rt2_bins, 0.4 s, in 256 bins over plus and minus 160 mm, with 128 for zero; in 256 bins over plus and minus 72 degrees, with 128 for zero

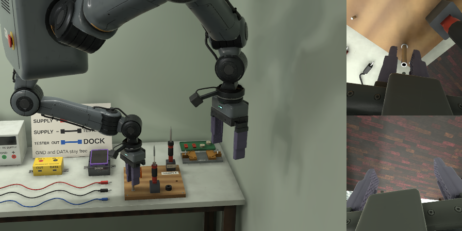R 350 -404 410, 0 0 -100, 0 -100 0, 94. L 306 144 58, 0 0 -100, 16 -99 0, 24. Base. Camera -292 -1397 948, 41 84 -36, 90 -44 0

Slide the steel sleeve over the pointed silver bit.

0 128 128 128 128 128 128 0 128 128 128 128 128 128 254 128 128 128
